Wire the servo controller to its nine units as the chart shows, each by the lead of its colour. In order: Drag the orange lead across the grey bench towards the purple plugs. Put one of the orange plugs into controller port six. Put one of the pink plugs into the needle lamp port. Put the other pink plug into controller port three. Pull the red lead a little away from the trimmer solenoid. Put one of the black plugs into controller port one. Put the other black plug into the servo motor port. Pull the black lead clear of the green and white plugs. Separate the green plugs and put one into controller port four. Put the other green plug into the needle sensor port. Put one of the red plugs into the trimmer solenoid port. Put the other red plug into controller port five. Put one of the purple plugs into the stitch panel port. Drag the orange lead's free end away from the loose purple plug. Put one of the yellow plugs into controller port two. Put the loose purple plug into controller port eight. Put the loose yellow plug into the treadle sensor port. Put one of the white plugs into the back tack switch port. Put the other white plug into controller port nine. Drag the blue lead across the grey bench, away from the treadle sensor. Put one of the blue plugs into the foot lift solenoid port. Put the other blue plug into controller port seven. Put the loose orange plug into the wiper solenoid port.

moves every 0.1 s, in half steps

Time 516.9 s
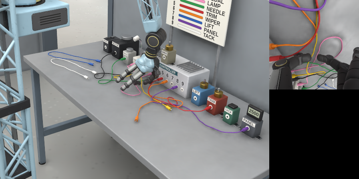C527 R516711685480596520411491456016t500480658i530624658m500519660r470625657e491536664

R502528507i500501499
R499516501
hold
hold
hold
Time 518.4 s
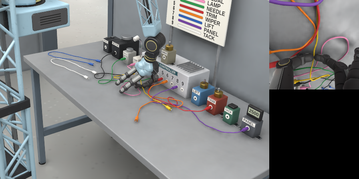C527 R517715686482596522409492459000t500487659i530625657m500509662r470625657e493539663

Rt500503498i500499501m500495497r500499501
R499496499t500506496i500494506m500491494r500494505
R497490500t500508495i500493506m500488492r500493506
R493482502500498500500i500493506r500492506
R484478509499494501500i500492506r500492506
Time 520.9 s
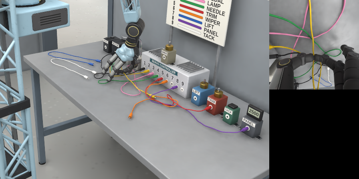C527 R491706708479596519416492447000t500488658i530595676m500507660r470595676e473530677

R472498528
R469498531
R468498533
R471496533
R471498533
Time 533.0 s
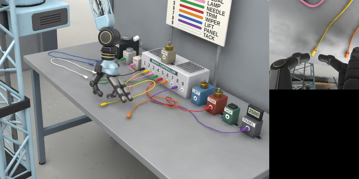C527 R473708639493596473585491448024t500475658i530623659m500522660r470625657e438537694

R506546484500512500500
R505544491500508500500
R503534497
R501522499
R500510500501500499500
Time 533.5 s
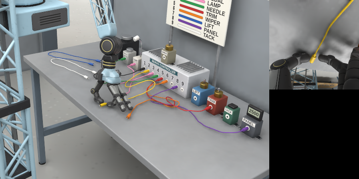C527 R473716637491596473582492444023t500477656i530623659m500522660r470625657e443546694

hold
hold
Rt500498503
Rt500499503i500502498m500499500
R503504500t500502502m500495500
R504502501
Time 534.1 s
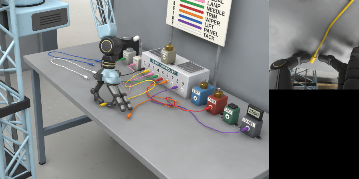C527 R473716637491596474582492444021t500477656i530622659m500521660r470625657e444546693

R503506500t500503502
R501508499m500495500
R501508499t500502502
Rm500495500
Rt500502502m500495500
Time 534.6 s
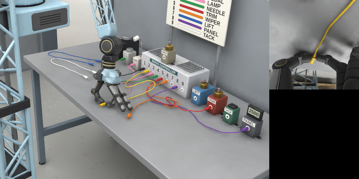C527 R473716638492596474582492444011t500481656i530622660m500515660r470625657e444546693

Rt500500501i500502498m500496498r500499501
Rt500505498i500499501m500488493r500493506
Rt500511494i500495504m500480486
Rt500512494i500492506m500479486r500493506
Rt500514494i500491507m500479487r500492506
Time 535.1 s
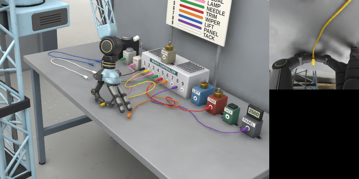C527 R473716638492596474582492444006t500482655i530618663m500511658r470618662e444546693

Rt500513495i500492506m500479488r500492506
Ri500492506r500492506
Rt500513494i500507494r500508493
Ri500513489r500512491
hold
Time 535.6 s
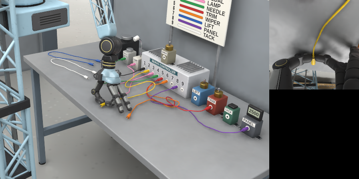C527 R473716638492596474582491444006t500482655i530620661m500511659r470618663e443546694

Rt500510495i500510491m500478486r500509493
Ri500502498
Ri500499500
Ri500497502r500502498
Ri500498502r500503497
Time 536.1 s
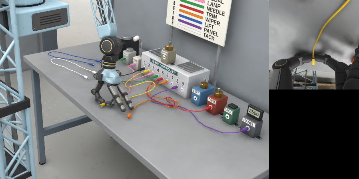C527 R473716638492596474582492444006t500482655i530625656m500511659r470625657e444546693

Rt500508496i500495505
hold
Ri500499501
Ri500502498m500479487
Rm500480487
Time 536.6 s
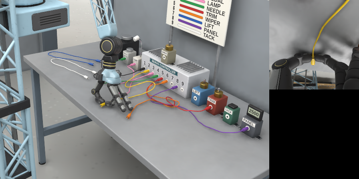C527 R474716638492596474582492444006t500481655i530622659m500510659r470625656e444546693

R500504500t500508497
R500488500i500500501
R499464501
R497428506499502499500i500500501
R496402513500508500500i500501499
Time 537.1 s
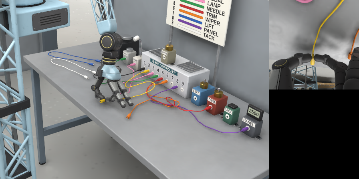C527 R473709638492596474582491443006t500481656i530623658m500509659r470625656e441539693

R493404534500524500500e443420500
R489420557499536499500
R486442576500546497500
R485458586500552497500
R485472591499558499500
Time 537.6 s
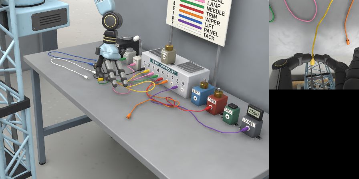C527 R471690653486597478558490419005t500481656i530625657m500509659r470626656e426523694

R484480599499560499500
R483484603500562497500
R486486603500564497500
R488490603499564499500e468510506
R490492604499564499500
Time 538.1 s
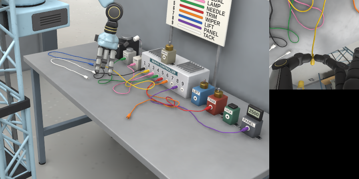C527 R467685680478597485505486401005t500481656i530625657m500509659r470626656e415524695

R490494604499562499500
R493494604499564499500
R497494602499564499500
R496496604499564499500
R496498604499562501500
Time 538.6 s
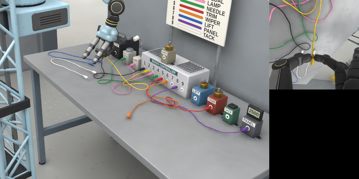C527 R465684707475597495450483415005t500481656i530625657m500509659r470626656e410527696

R497500602499562501500
R497502602499564501500
R494504602499564501500
R491506602499564501500e489530506
R488506603499564501500e483532507
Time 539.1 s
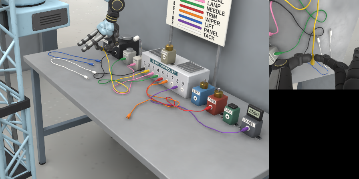C527 R463685734474596506412479457005t500481656i530625657m500509659r470626656e408534698

R486508603500564503500
R481512602500562503500
R480514600500562503500
R474518600500564503500
R467520597502564504500
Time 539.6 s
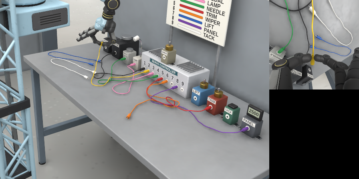C527 R459688761479596517404477513005t500481656i530625657m500509659r470626656e404544699

R462524593502564504500
R458526589503562503500
R449530583503560503500
R446536575503558503500
R450544571503556503500
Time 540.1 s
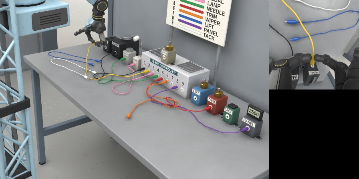C527 R447695784488596525426474562005t500481656i530625657m500509659r470626656e395556699

R464550567503548503500
R502548564504532501500
R536542556504516501500
R544530537
R532518521
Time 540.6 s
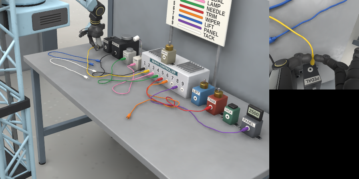C527 R448707799493596528445473579005t500481657i530625657m500509659r470626656e402576698

R515506511
R506502503
hold
hold
hold
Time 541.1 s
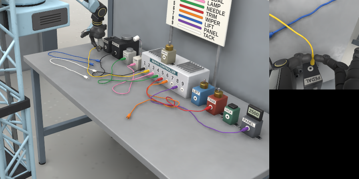C527 R450708801493595529444472578005t500481657i530625657m500509659r470626656e404578698

hold
R503500500
hold
hold
R501498499
hold
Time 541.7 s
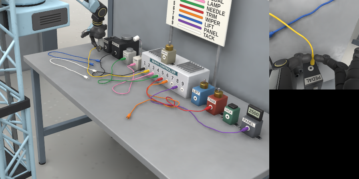C527 R450707801493595529444472578005t500481657i530625657m500509659r470626656e404578698

hold
R510504504493498502500
R520506505488494505500
R523506504490494505500
R517502505
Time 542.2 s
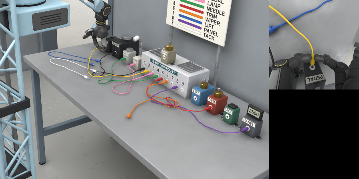C527 R454708801491597523443476578005t500481657i530625657m500509659r470626656e412584696

R506498505
R504500504
hold
hold
hold
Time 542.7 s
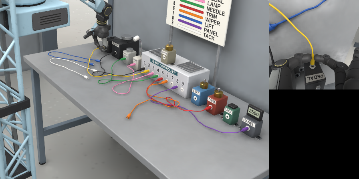C527 R455708802490597523443476578005t500481657i530625657m500509659r470626656e415586696

hold
hold
R502500504
R503502505
R506504505
R506504503
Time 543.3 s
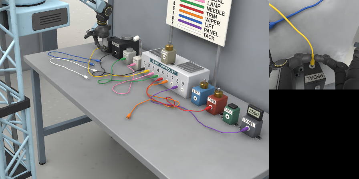C527 R455709803490597523443476578005t500481657i530625657m500509659r470626656e417587695

R504502504
R504500504
R506498503
R507496504
R510494507503498497500
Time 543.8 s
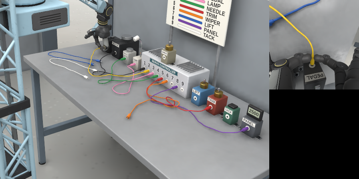C527 R456709804490597523443476578006t500480657i530625657m500509659r470626656e420589694

R513496509505498494500
R512494511505498494500
R513496509504498496500
hold
hold
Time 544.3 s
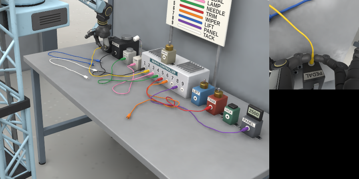C527 R457709805493596526441476577006t500479657i530625657m500509659r470626656e418589695

hold
hold
hold
R507498504
R509500505
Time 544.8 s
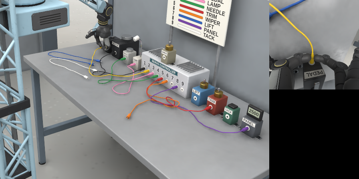C527 R458709805493596526441476577006t500479658i530625657m500509659r470626656e419589694

R510500507
hold
R509498505
hold
hold
R504498501t500508496m500486491r500502498
